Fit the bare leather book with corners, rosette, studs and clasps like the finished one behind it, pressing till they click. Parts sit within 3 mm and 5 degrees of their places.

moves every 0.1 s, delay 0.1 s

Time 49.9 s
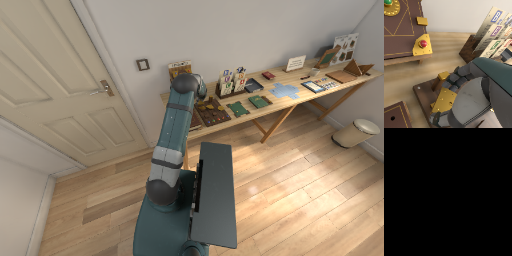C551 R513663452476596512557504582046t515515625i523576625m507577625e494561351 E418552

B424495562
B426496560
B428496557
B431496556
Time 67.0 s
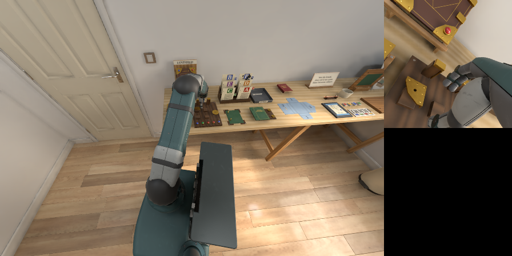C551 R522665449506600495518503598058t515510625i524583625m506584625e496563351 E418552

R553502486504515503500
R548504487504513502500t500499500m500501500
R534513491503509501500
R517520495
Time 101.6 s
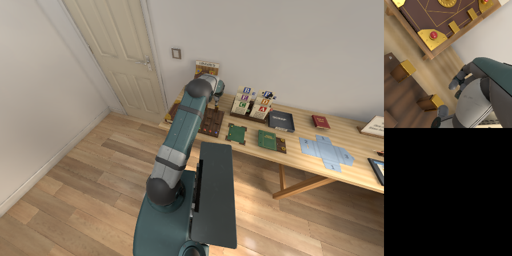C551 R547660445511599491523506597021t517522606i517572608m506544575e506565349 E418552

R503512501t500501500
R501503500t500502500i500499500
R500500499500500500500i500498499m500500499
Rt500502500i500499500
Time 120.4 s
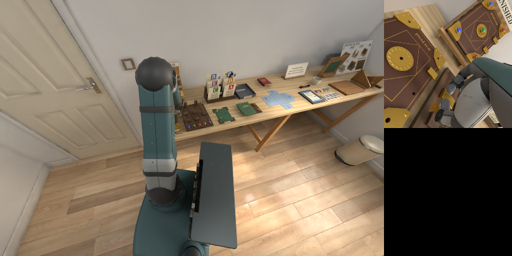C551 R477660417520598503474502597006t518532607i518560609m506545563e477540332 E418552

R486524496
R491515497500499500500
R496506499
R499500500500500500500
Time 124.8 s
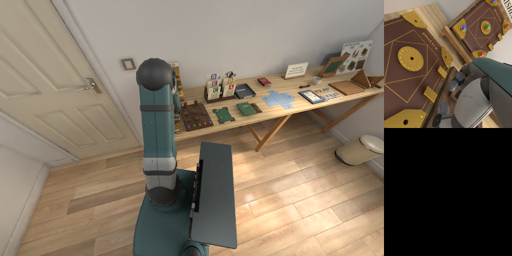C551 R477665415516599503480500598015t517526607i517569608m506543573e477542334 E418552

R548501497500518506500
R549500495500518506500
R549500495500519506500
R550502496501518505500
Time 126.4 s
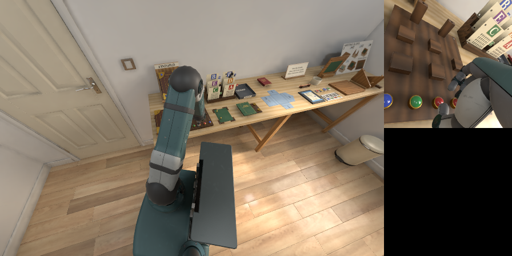C551 R514679411500600500531500595016t517525607i517569608m506544574e495550341 E418552

R501514500
R500508499
hold
hold
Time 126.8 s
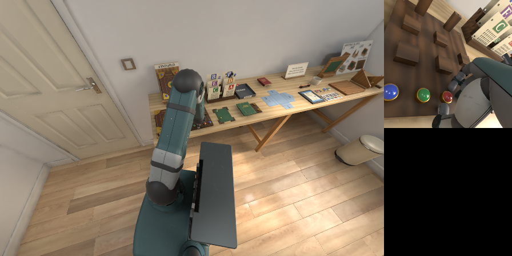C551 R514685411501600500530500595016t517525607i517569608m506544574e496554344 E418552

Rt500505500i500495500
hold
Ri500495500
Ri501495500
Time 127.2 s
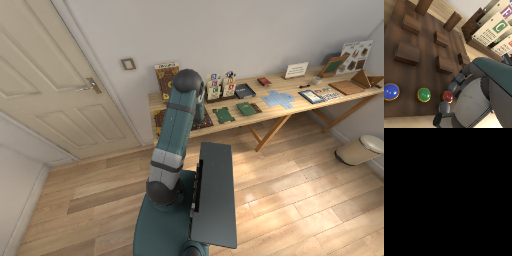C551 R514685411501600500530500595010t517529607i518565608m506543574e496554344 E418552

Rt501502500i501495500
Ri501495500
Rt500500499i500498499
Rt500504497i500496497m500500498
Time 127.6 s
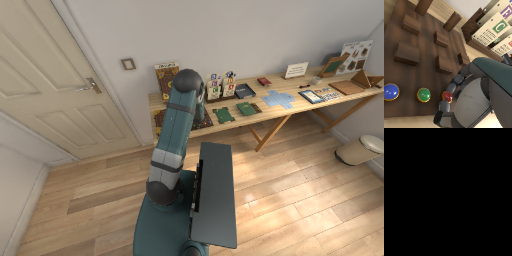C551 R514685411501600500530500595007t518530607i518561608m506543574e496554344 E418552

Rt500508496i501493495m500500497
Rt501509496i502492495m500500497
Rt501509496i502489495m500500497
Rm500500497
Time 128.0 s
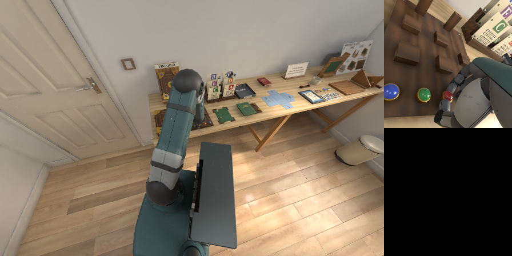C551 R514685411501600500530500595006t518531606i518561608m507544571e496554344 E418552

Rm500500497
Rm500500497
hold
R500499500m500500497
R500495500
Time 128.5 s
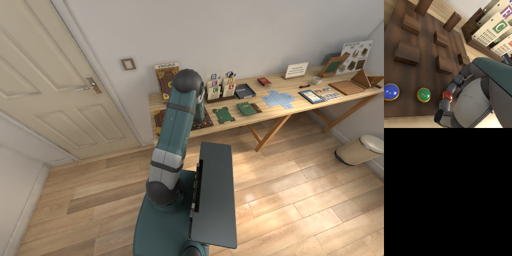C551 R514685411501600500530500595006t518531606i518561608m507544567e496554344 E418552

R500489500m500500497
R500479500
R500470500
R496461502m500501499
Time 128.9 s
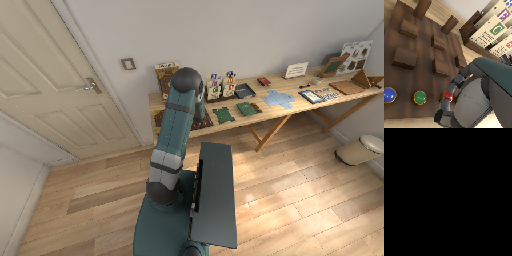C551 R514682411501600500530500595006t518531606i518561608m507544564e495551341 E418552

R490458506500498500500
R476470515500494500500
R463487523500491500500
R455498528500490500500
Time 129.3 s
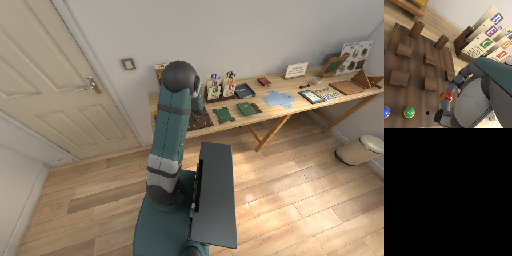C551 R510666414501600500527499596006t518531606i518561608m507545563e491543334 E418552

R453500529500490501500
R453499528500490501500
R453499527500490500500
R452500528500491500500
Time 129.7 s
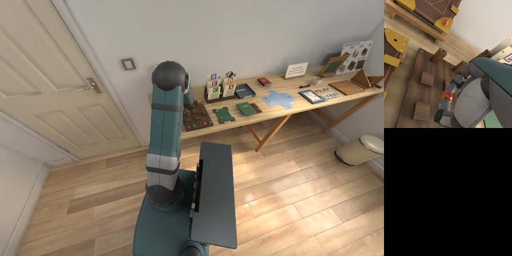C551 R492665425500600500513500599006t518531606i518561608m507545563e484546338 E418552

R452500528501491501500
R452500528501492501500
R454500526500492500500
R461506522500493500500
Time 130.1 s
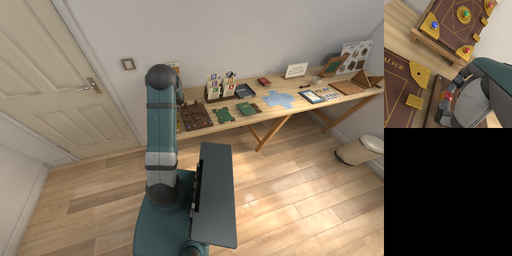C551 R475665435500600500501500600006t518531606i518561608m507545563e476551344 E418552

R471510516501495500500
R484508508
R494503503
hold
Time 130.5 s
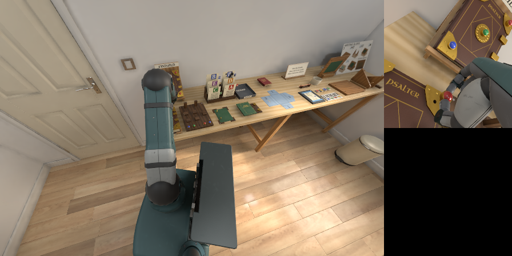C551 R461668443500600500492500600006t518531606i518561608m507545563e472557349 E418552

hold
R500504499502500500500t500511495i503487493
R500508499504500500500t501517491i504481488
R500508499t501519489i504479486
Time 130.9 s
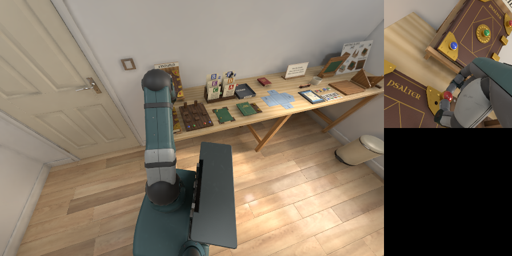C551 R460669443500600501492499600006t518531606i518561608m507545563e471557349 E418552

R500506500502500500500t501521489i503478486
R500504500t502521488
R500504499t502519489i504480486
R500503499t502515492i503483489m500501499
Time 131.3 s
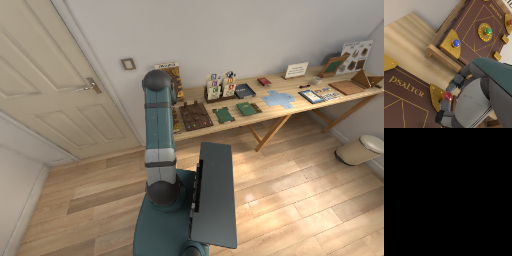C551 R460671443500600505492495600006t517531607i519561609m507545563e471558350 E418552

R499504499t501511494i502487492m500501498
R499504499t501509495i502488493
R500506499t502511494i503487492
Rt501510495m500500501
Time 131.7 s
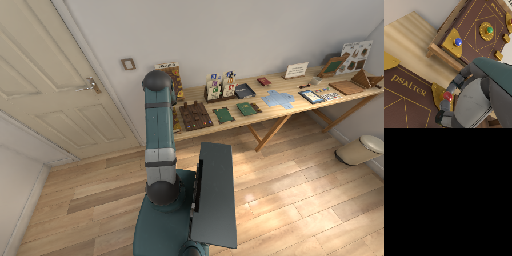C551 R460673443500600505492495600007t517531607i518561609m507546562e471559351 E418552

Ri503488493
Ri502487492
Ri501488493
R500500500i500487492
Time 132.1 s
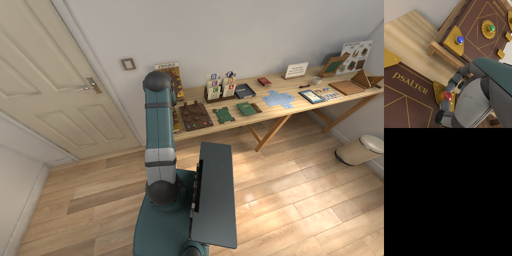C551 R460674443500600505492495600007t517531607i520561609m507546562e471559351 E418552

R500503500t502511494
R500506500t502512494i501486491
R500508500t502513494i503485491
R500511500t502516492i504483489
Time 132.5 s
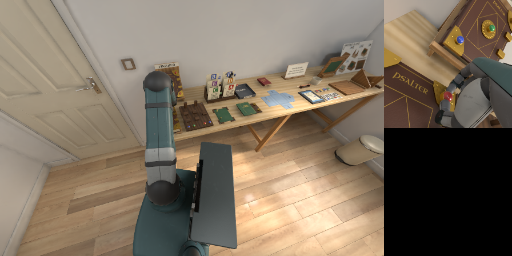C551 R460674443500600505492495600007t517531607i518561609m507546562e471560352 E418552

R500514499t502518491i504480488
R499516499t503521489i503479487
R500516500t504523487i505477485
Rt504525486i505475483
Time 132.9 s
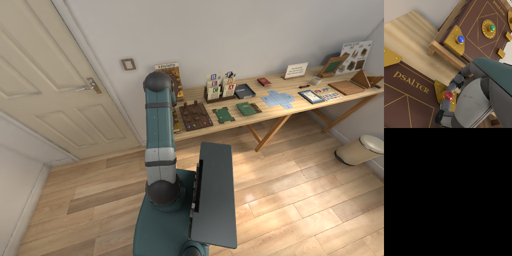C551 R460675444499600506492494600007t517532606i518561608m507546562e471560353 E418552

hold
hold
R500508500t502513494i503486493
R500502500t499500500i500499500
